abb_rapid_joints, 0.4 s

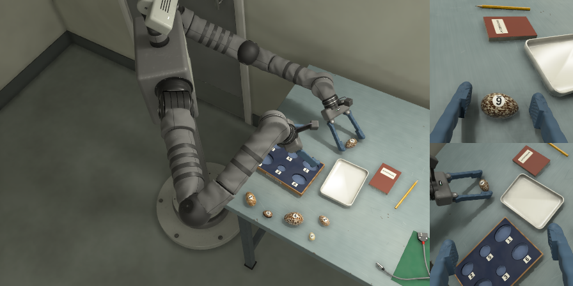R joints -14 83 35 129 -119 94 3, 451 -396 241, 50 20 -84, 12 -98 -15, 124. L joints 57 -14 -53 43 -133 52 -45, 668 -278 22, 31 -72 -61, -92 -40 1, 82. Camera 169 -1204 1540, -1 56 -83, 98 -14 -11
T_ROB_R: MoveAbsJ [-14.2,83.0,34.5,128.5,-119.2,93.9,3.5], vmax, fine, tool0;
T_ROB_R: g_MoveTo 124.0;
T_ROB_L: MoveAbsJ [56.8,-14.4,-52.9,43.0,-133.4,51.7,-44.7], vmax, fine, tool0;
T_ROB_L: g_MoveTo 81.6;

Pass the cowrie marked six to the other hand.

T_ROB_L: MoveAbsJ [56.8,-14.4,-52.9,43.0,-133.5,51.6,-44.6], vmax, fine, tool0;
T_ROB_L: g_MoveTo 48.6;
